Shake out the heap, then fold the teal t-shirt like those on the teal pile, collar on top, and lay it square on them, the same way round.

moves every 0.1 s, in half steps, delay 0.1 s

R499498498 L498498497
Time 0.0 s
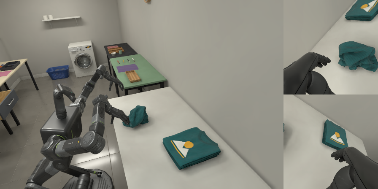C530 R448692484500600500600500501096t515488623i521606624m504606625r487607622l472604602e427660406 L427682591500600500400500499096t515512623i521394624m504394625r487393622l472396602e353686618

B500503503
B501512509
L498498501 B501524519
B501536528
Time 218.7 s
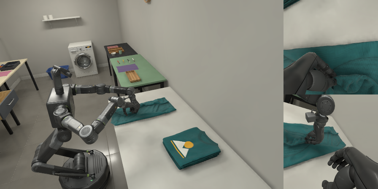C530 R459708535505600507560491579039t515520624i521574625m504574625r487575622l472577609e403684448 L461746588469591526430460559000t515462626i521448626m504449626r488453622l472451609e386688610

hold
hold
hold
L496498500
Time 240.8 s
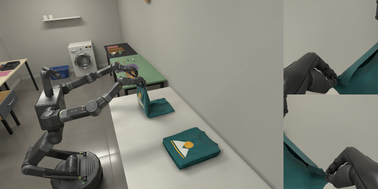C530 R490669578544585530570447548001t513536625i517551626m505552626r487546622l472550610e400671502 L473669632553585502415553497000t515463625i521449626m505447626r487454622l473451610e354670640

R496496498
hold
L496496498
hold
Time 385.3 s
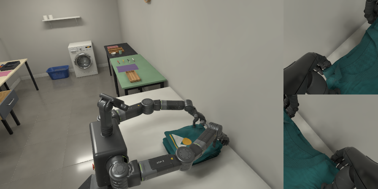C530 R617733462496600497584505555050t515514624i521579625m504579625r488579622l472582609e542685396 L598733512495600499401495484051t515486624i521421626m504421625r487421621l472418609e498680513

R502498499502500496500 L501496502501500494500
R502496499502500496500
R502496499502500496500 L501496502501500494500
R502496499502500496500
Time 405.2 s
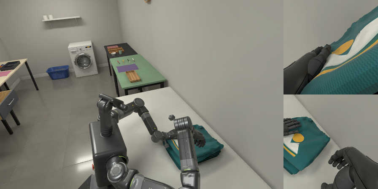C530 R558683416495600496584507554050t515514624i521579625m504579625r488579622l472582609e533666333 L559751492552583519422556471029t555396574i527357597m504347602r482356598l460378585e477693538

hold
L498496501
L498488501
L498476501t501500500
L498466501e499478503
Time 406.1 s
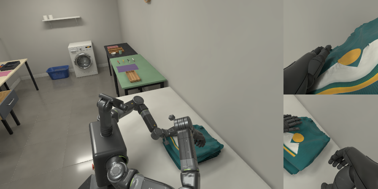C530 R558683416494600496584507554050t515514624i521579625m504579625r488579622l472582609e533666333 L559743492553583520423556471030t556396575i527357597m504347602r482356598l460378585e477689539

L491448504497502507500e491462508
L482438505496504512500e480448517
L470432505495504515500t498499500e470444524
L460432509495504515500e463448524
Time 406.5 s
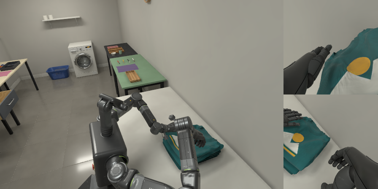C530 R558683416494600496584507554050t515514624i521579625m504579625r488579622l472582609e533666333 L557733493548586517419551471030t557397575i527357597m504347602r482356598l460378585e474682542

L453432511496504512500e453450528
L451432512496506512500t501500500e450454525
L451436512496506512500e447458525
L452434514495504515500e448454519
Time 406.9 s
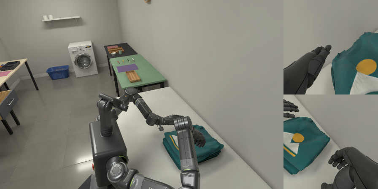C530 R558683416494600496584507554050t515514624i521579625m504579625r488579622l472582609e533666333 L548720495541590513414543473030t557396575i527357597m504347602r482356598l460378585e466672547

L453432516496504519500t499500500
L456432516494506523500t498499500
L460432519493508526500
L459430521492510529500t500499500
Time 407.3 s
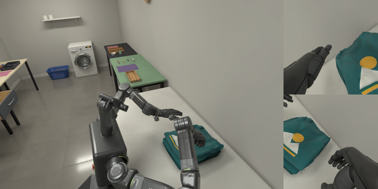C530 R558683416494600496584507554050t515514624i521579625m504579625r488579622l472582609e533666333 L539707498529595509408530474030t557397574i527357597m504347602r482356598l460378585e455663550

L457432523493510530500t500500499
L457430525493510530500t501500500e458464501
L458432527493508530500e467470500
L458432527492508529500e473476498
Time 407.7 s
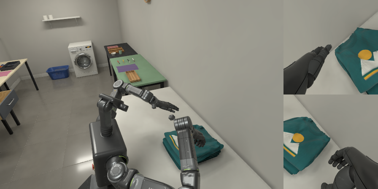C530 R558683416494600496584507554050t515514624i521579625m504579625r488580622l472582609e533666333 L530693503509600503402510480030t557397574i527357597m504347602r482356598l460378585e445656552

L465446523495508525500t499500500
L473458517496506519500t498499500
L484476508498504511500t499500500
L492490503
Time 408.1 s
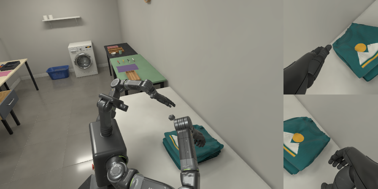C530 R558683416494600496584507554050t515514624i521579625m504579625r488579622l472582609e533666333 L523683507494600499401494484030t557396574i527357597m504347602r482356598l460378585e441653551

hold
Lt500500501
hold
Lt499499500
hold
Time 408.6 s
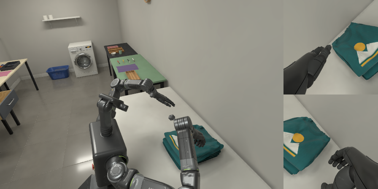C530 R558683416495600496584507554050t515514624i521579625m504579625r488579622l472582609e533666333 L523683507493600499401493485030t556397575i527357597m504347602r482356598l460378585e441652551

L500500500
hold
Lt501501500
hold
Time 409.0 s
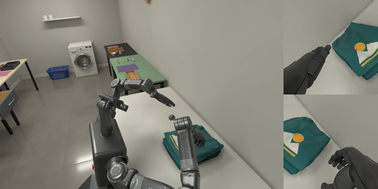C530 R558683416495600496584507554050t515514624i521579625m504579625r488579622l472582609e533666333 L523683507493600499401493485029t555396574i527357597m504347602r482356598l460378585e441653551

Lt500501500
Lt500499500
hold
hold
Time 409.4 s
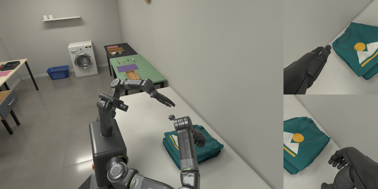C530 R558683416495600496584507554050t515514624i521579625m504579625r488579622l472582609e533666333 L523683507493600499401493485030t556397574i527357597m504347602r482356598l460378585e441653551

hold
hold
hold
hold
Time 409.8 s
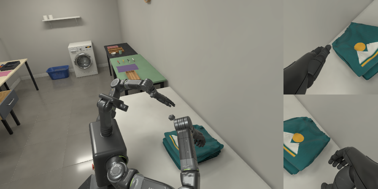C530 R558683416495600496584507554050t515514624i521579625m504579625r488579622l472582609e533666333 L523683507493600499401493485029t556396574i527357597m504347602r482356598l460378585e441653551

hold
hold
hold
hold
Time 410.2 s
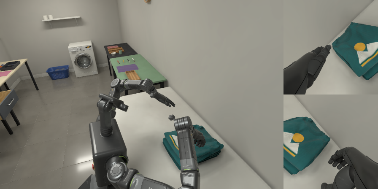C530 R558683416495600496584507554050t515514624i521579625m504579625r488579622l472582609e533666333 L523683507493600499401493485029t556396574i527357597m504347602r482356598l460378585e441653551

done
